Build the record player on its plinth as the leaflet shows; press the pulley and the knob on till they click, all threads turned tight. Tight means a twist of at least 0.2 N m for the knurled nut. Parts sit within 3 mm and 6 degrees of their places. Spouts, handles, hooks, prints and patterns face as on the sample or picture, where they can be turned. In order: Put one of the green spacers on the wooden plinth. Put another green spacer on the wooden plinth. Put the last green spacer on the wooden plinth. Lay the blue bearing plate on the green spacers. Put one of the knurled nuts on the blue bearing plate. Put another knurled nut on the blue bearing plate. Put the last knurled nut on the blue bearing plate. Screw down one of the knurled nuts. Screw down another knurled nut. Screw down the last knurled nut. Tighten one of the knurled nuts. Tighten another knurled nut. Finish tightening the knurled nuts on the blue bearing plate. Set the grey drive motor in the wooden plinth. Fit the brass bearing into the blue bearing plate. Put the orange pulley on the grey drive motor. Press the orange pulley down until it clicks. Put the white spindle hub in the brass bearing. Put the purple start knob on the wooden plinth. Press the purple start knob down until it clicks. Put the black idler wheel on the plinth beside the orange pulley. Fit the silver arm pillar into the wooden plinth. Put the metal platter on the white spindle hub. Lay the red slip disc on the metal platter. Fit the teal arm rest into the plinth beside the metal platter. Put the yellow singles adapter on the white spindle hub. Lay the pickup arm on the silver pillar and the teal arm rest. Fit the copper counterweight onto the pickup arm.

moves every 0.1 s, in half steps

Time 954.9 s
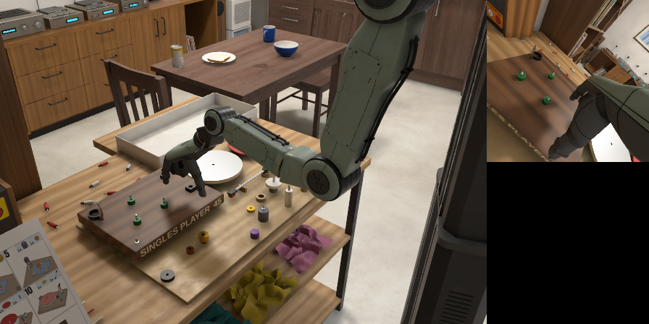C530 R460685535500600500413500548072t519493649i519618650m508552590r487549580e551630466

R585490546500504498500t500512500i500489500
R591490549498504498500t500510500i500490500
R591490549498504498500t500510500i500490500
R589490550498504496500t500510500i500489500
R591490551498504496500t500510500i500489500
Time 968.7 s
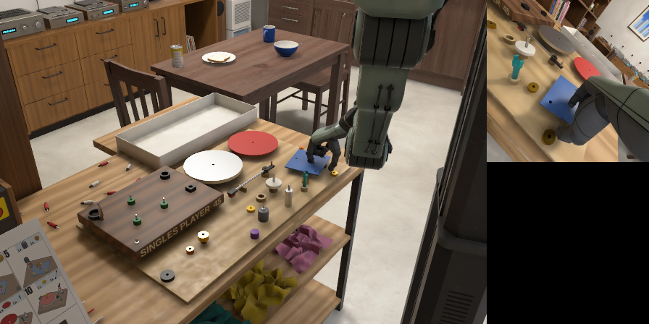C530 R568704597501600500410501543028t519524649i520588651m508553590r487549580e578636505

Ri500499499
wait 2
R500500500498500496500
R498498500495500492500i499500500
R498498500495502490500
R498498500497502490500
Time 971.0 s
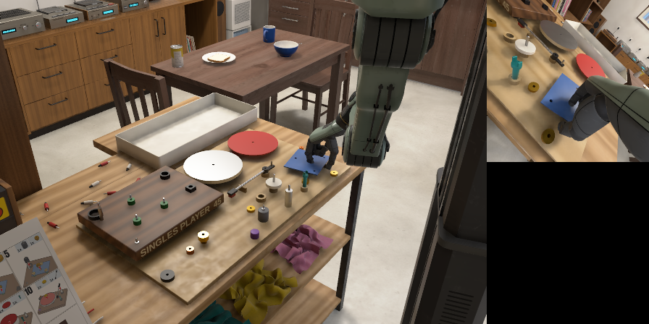C530 R568703597508600496410508544019t520535649i519592650m508553590r487549580e576635506

Rt499503500
Rt500503500
Rt500503500
Rt500503500
Rt500503500
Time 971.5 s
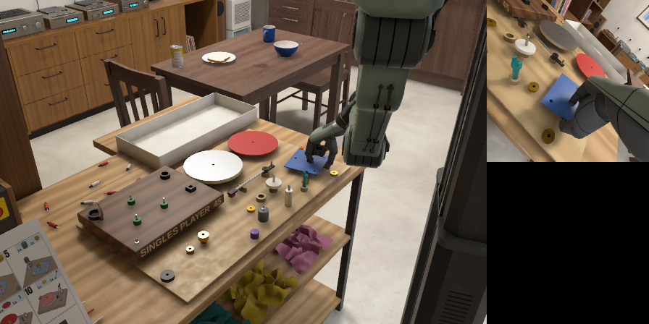C530 R568703597508600496410509544014t519539649i519592650m508553590r487549580e576635506

Rt500503500
Rt500503500
Rt500499500i500498500
Rt501508497i502488498m500499498r500500499
Rt502517494i503479496m500499496r500500496
R500500500t503524491i504473494
R500492500i503475494m500500496r500500496
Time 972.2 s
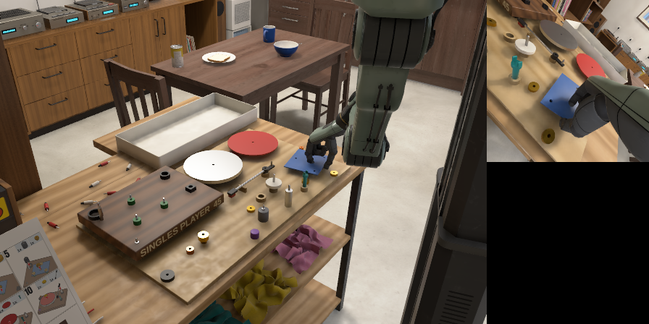C530 R568703597508600496410509543010t520542648i520590650m508552587r487549576e576635506

R500482500t502523491m500500496r500500497
R498472500m500500496r500500497
R498470500m500500496r500501497
R500478500
Rt502522492m500500496r500501497
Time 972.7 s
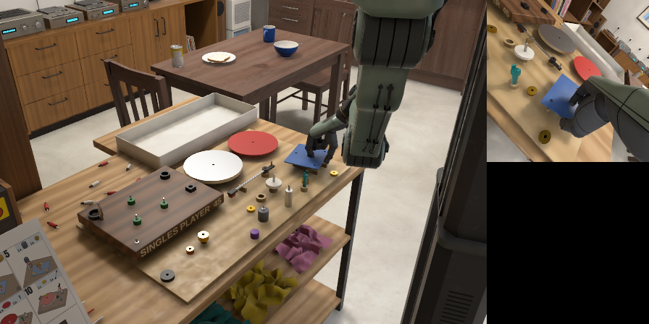C530 R568697597509600496410509543009t520543648i519590650m508552581r487550572e576636506

R500498500
Rm500501497r500501497
R496496498
R483478489
R466458478
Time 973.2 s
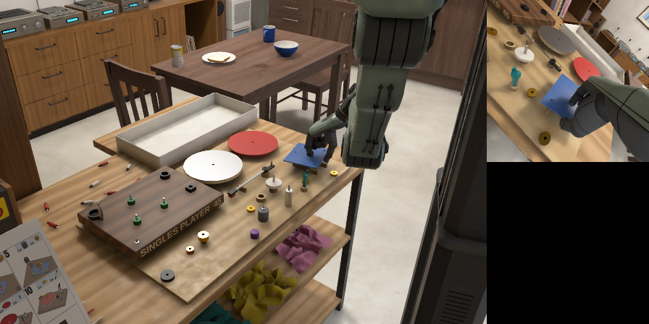C530 R567695596508600496410509544010t520543648i519590650m508553577r487551568e575637505

R446446466500502502500m500501499r500501499
R431442457500504502500
R419452450500504500500
R414466446498504500500
R412482444498504502500
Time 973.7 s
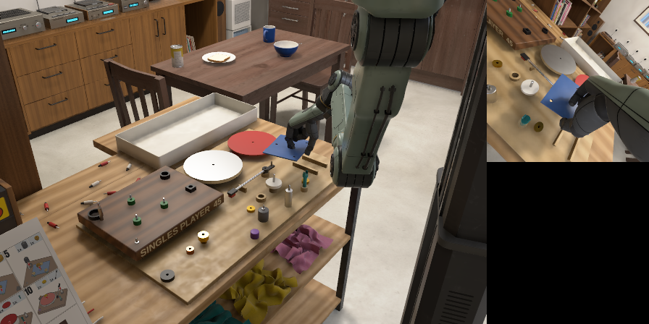C530 R547682583509600496412509546010t520543648i519590650m508554576r487552567e567643493

R410492443
R410498443500504502500
R410500443500504502500
R410500443500504502500
R408498443500504504500
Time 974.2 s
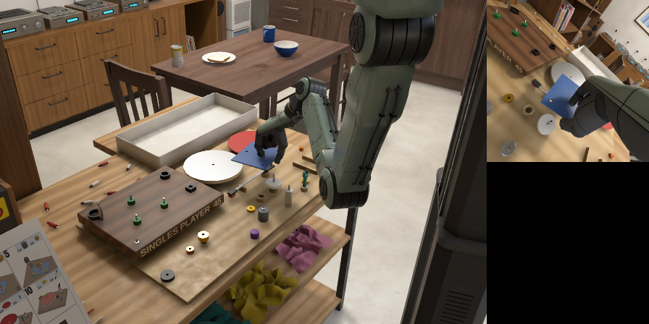C530 R522681567508600496414509550010t520543648i519590650m508554576r487552567e560648479

R408500443498504504500
R410500443500504502500
R410498443500504502500
R408498441
R408500443500504502500
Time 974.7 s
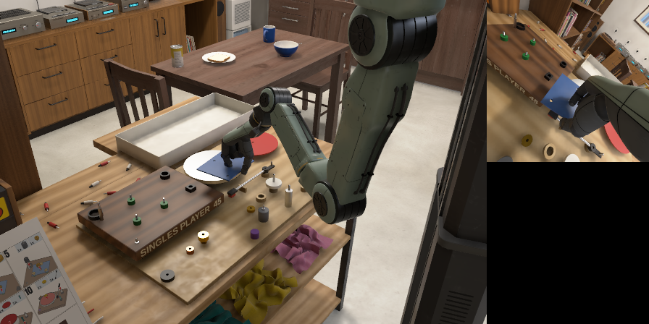C530 R496681551508600495416509553010t520543648i519590650m508554576r487552567e556650470

R410500443
R410498441500504504500
R410498443500504504500
R410498443500504502500
R408498443
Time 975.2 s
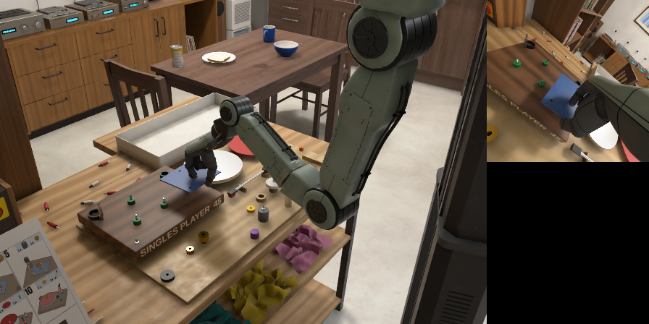C530 R471682535507600494418509557010t520543648i519590650m508554576r487552567e551650467

R408498443500502504500
R410500443500504504500
R412502444500504502500
R416504446500504502500
R433510457
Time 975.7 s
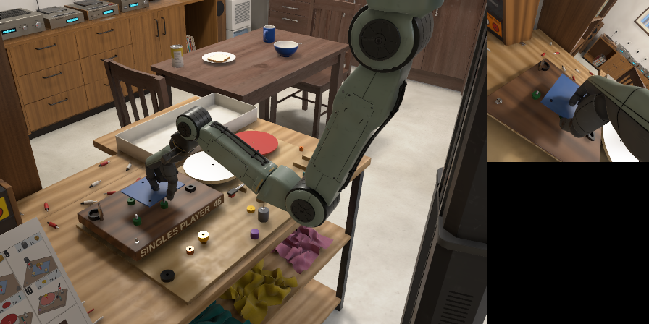C530 R446682519506600494420509559010t520543648i519590650m508554576r487552567e540648467

R452514471500502502500
R477508484
R496502496
hold
hold
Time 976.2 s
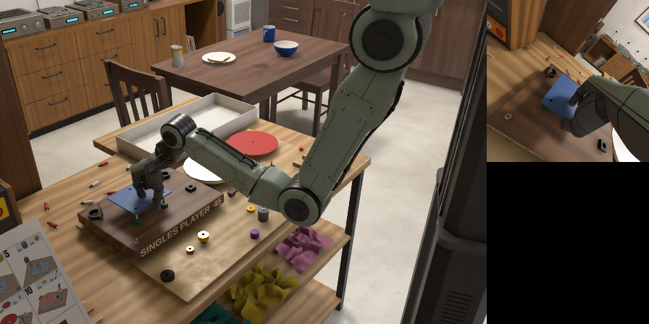C530 R439685515506600494421508560010t520543648i519590650m508554576r487552567e537647466

R500510502498500502500
R500520502
R502520500498500502500
R502514500
R500506500
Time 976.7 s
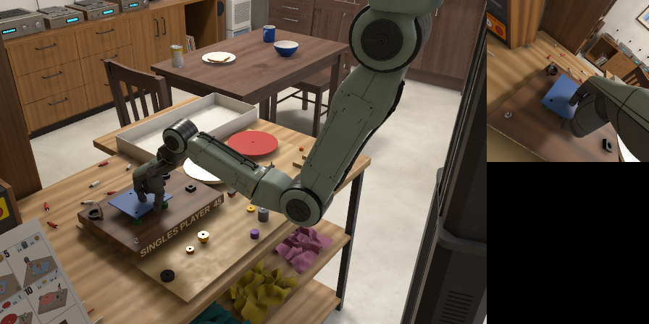C530 R439689515505600492420509560010t520543648i519590650m508554576r487552567e538647466

hold
hold
hold
R500506500
R500512500502500500500
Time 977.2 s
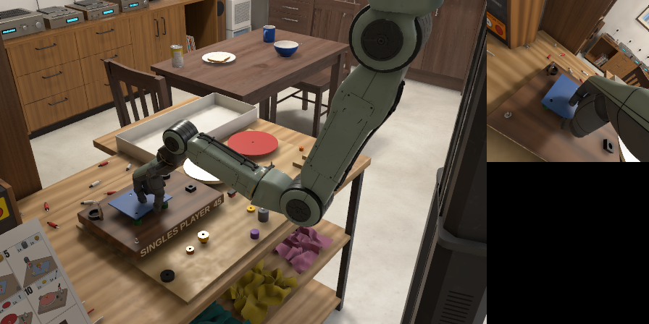C530 R439690515505600492420509560010t520543648i519590650m508554576r487552567e538647466

R500514500
R500512500
R500508500
hold
hold
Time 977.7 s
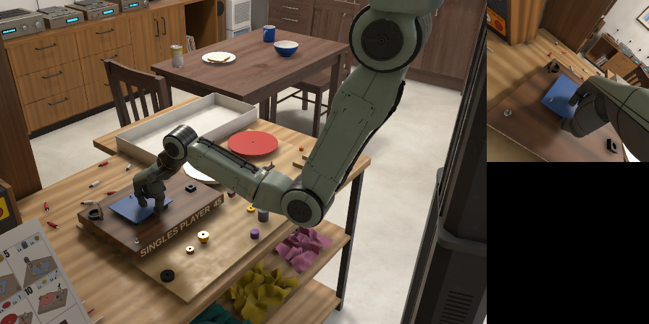C530 R439692515505600493420508560010t520543648i519590650m508554576r487552567e538647466

Rt501516494i502481496
R502498500t501506498i501493499
Rt500499500i500501500
R502498498
hold
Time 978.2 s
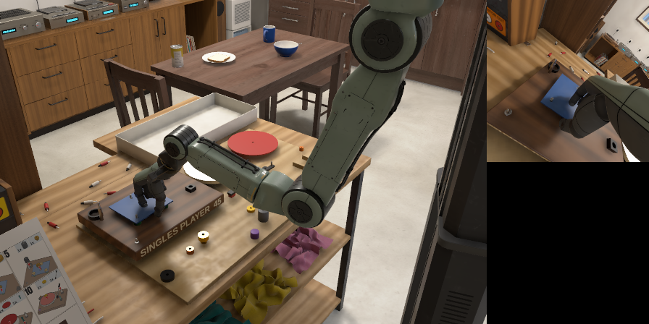C530 R439692515505600493420508560013t520541648i519592650m508554576r487552567e539647466

R502500498t500499500i501500500
R502496500t500497500i500502500
R500492500
R498486502
R498480502
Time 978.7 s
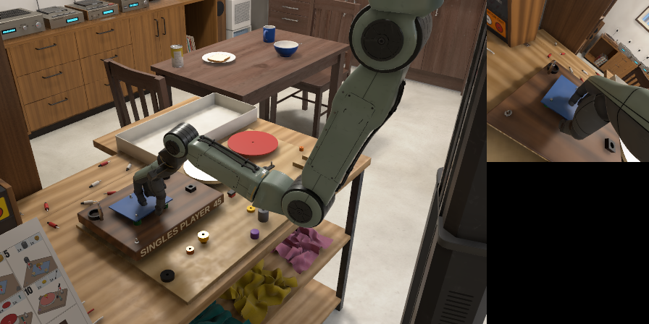C530 R439690515505600493420508560017t520538648i519595650m508554576r487552567e539647466

R498466502
R498454500t500498500m500499502r500499502
R500450500t500493501i500499500m500499507r500498506
R502454500t500489501i501498500m500498509r500499506
R500472500i501497500m500499509r500499507
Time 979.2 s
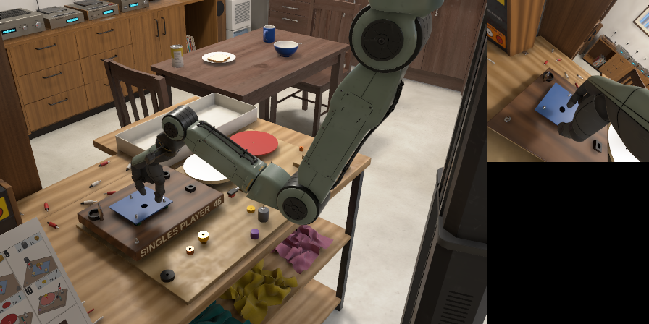C530 R439678515504600493420508560023t520530649i520593650m508552584r487550573e536646467

Rt500494500i500497500m500500506r500499506
Ri500497500m500501504r500498505
R500500500i500497500r500499503
Ri500498500
Rt500496501i500504501
Rt500484502i499517502
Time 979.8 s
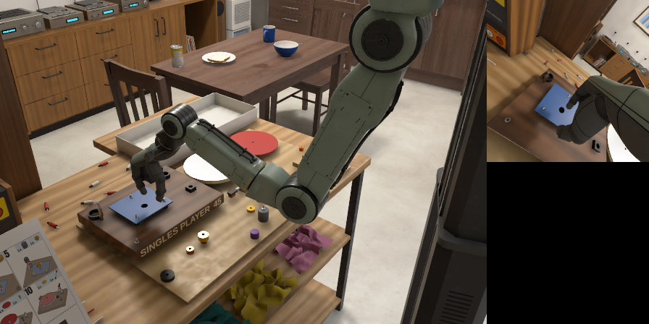C530 R439678515505600493420508560027t520525649i520590650m508553589r487548579e536646467

Rt500471501i500528500
Rt500468498i500527497
Rt500477496i501518496
Rt500489497
hold
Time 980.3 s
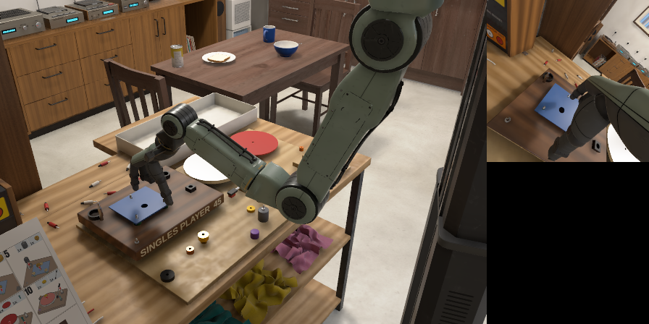C530 R439678515505600493420508560081t519489648i520625648m508553589r487548579e536646467

hold
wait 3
R504500500t500502501i500498501
R524500508502494500500t500509501i499489502
R549500516502486500500t500512501i499486502
R575500523502480502500t500513501i500486501
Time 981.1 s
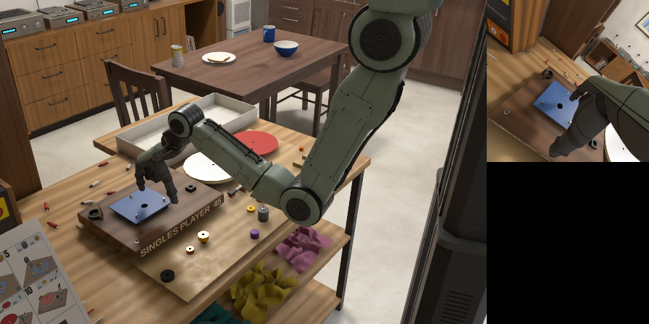C530 R445678517505600494417507556069t519496649i519615650m508553589r487548579e540647467

R590500526502474502500t500511500i500489500
R596500529502472502500t500511500i500489498
R594500529502474502500t500509497i500490492
R594502529502474500500t500510491i501490487
R596504529502472500500t502511484i503491484
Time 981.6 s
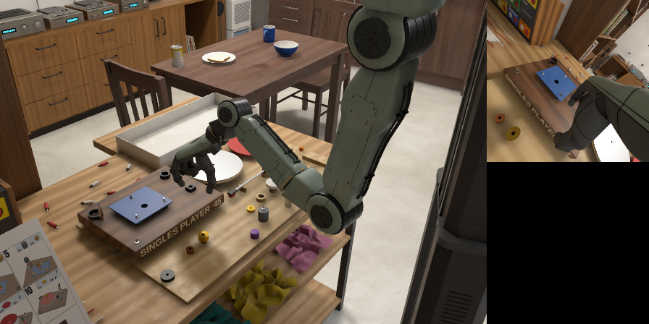C530 R470678525503600498406504533041t520513646i520595642m508553589r487548579e554651463

R596514529502472502500t502509483i502491488
R592524529500474502500t502508489i502491494
R588538528500476500500t501506495i501497498
R582550526502478500500t500503499i500497500
R573562523502480500500
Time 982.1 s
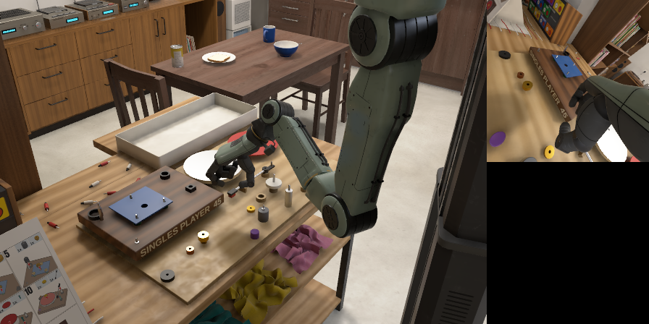C530 R495686533500600500400500509024t522526629i523585630m508553589r487548579e561651460

R565564521500482500500t500501500
R549554516500486500500t500504500i500499500
R533540510500490498500t501503499i501497499
R518520505t500501500i500499500
Rt500501500i500499500
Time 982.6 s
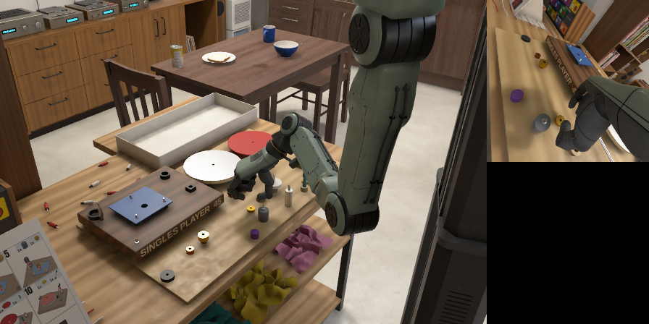C530 R507699537499600499400499497019t522529628i523582630m508553589r487548579e562651461

R500500500502500500500i500501500
Ri500501500
hold
hold
hold
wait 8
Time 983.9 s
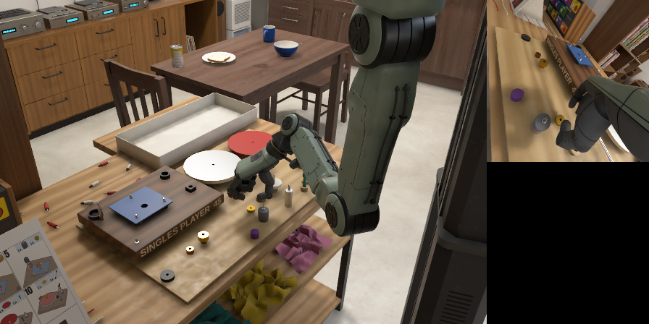C530 R507699537499600500400499497018t522530629i523583630m508553589r487548579e562651461

R500518502
R500534502
R500536502
R500534502
R500530502
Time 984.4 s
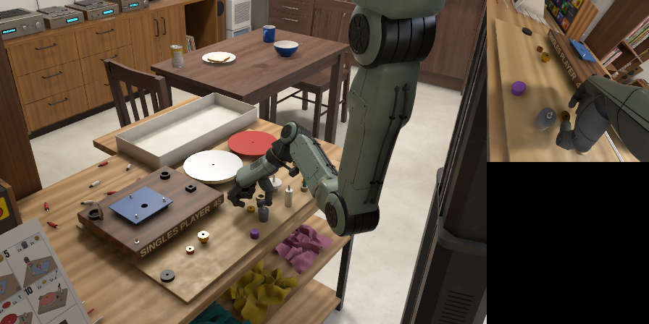C530 R507706537499600500400499497018t522530629i523583630m508553589r487548579e562651461

R500522500
R500512500500500498500
hold
R500500500500500500500
hold
Rt500502500i500499500
Rt500505500i500496501
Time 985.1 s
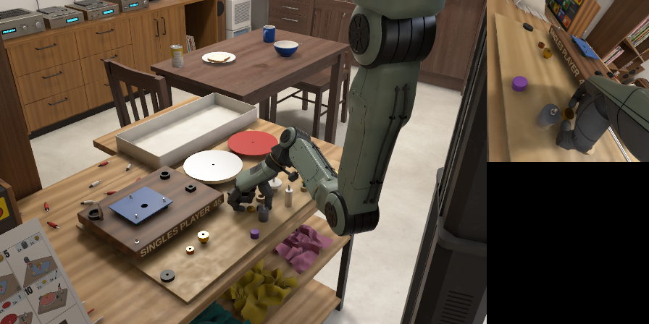C530 R507710537500600500400500497018t522530629i523582630m508553589r487548579e562651461

R500498500
Ri501495500
Ri501495500
Rt500501500i501495500
Rt500502500i500495500
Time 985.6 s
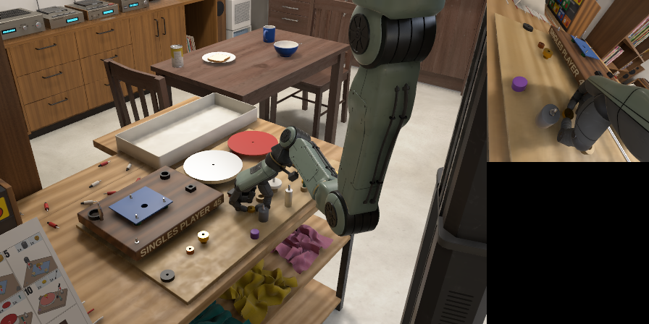C530 R507709537500600500400500497010t522535629i524576631m508553589r487548579e562651461

Rt500499499i500499499
Rt500502498i500498498m500499498r500500498
Rt501505498i501496497m500500496r500500496
Rm500500496
Rt500505499i501494498m500500496r500500497
